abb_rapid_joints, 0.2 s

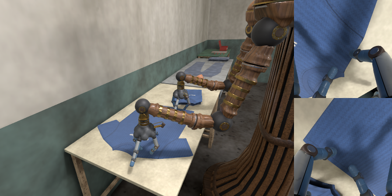R joints 51 15 -75 107 14 -111 33, 551 -138 841, 0 -3 -100, 100 -7 0, 50, tips 0 -35 179, 146 0 157, 0 35 179, -146 0 157. L joints 26 14 -3 95 1 -109 -26, 592 457 841, 0 -1 -100, -100 7 0, 50, tips 0 35 179, 146 0 158, 0 -35 179, -143 0 160. Torso joints 472. Base. Camera 218 1127 1492, 42 -82 -39, -90 -44 -6
T_ROB_R: MoveAbsJ [50.7,15.3,-74.9,106.7,14.0,-111.0,32.9], vmax, fine, tool0;
T_ROB_R: g_MoveTo 50.2;
T_ROB_R: Set_thumb [0.0,-34.8,178.8];
T_ROB_R: Set_index [146.1,0.0,157.4];
T_ROB_R: Set_middle [0.0,34.9,179.1];
T_ROB_R: Set_ring [-146.1,0.0,157.4];
T_ROB_L: MoveAbsJ [25.6,14.2,-3.0,95.4,1.1,-109.4,-26.3], vmax, fine, tool0;
T_ROB_L: g_MoveTo 49.6;
T_ROB_L: Set_thumb [0.0,34.7,179.0];
T_ROB_L: Set_index [145.7,0.0,157.8];
T_ROB_L: Set_middle [0.0,-34.6,178.7];
T_ROB_L: Set_ring [-143.0,0.0,160.3];
Set_torso [471.8];
Set_base [0.0,0.0,0.0];

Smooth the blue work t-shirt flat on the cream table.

T_ROB_R: MoveAbsJ [51.1,14.8,-75.5,105.5,12.7,-109.8,32.4], vmax, fine, tool0;
T_ROB_R: g_MoveTo 50.4;
T_ROB_R: Set_thumb [0.0,-34.9,178.8];
T_ROB_R: Set_middle [0.0,34.5,179.3];
T_ROB_L: MoveAbsJ [25.5,13.8,-3.0,94.5,1.1,-108.0,-26.3], vmax, fine, tool0;
T_ROB_L: g_MoveTo 49.5;
T_ROB_L: Set_thumb [0.0,34.3,179.0];
T_ROB_L: Set_index [145.6,0.0,157.9];
T_ROB_L: Set_middle [0.0,-34.4,179.4];
T_ROB_L: Set_ring [-147.0,0.0,156.3];
